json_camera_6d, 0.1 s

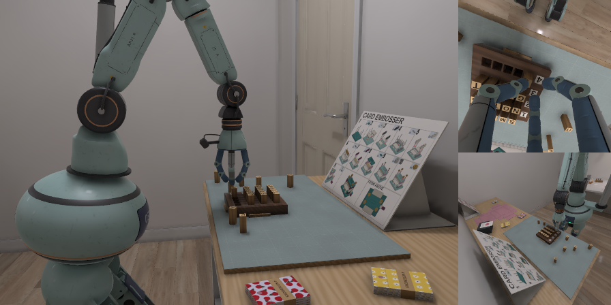R 10 78 1094, 1 98 18, 5 -18 98, 24, tips 0 -19 147, 19 11 146, -17 10 147. Base. Camera 364, -3 -98 -18
{"arm": {"position": [0.010, 0.078, 1.094], "rotation": [-0.999, 0.002, 0.052, 0.051, -0.179, 0.982], "gripper": 0.024, "thumb": [0.000, -0.019, 0.147], "index": [0.019, 0.011, 0.146], "middle": [-0.017, 0.010, 0.147]}, "base": [0.000, 0.000, 0.000]}

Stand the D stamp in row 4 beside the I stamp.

{"arm": {"position": [-0.001, 0.068, 1.140], "rotation": [-0.918, -0.065, 0.392, 0.397, -0.171, 0.902], "gripper": 0.025, "thumb": [0.000, -0.020, 0.147], "index": [0.018, 0.010, 0.146], "middle": [-0.017, 0.010, 0.147]}, "base": [0.000, 0.000, 0.000]}
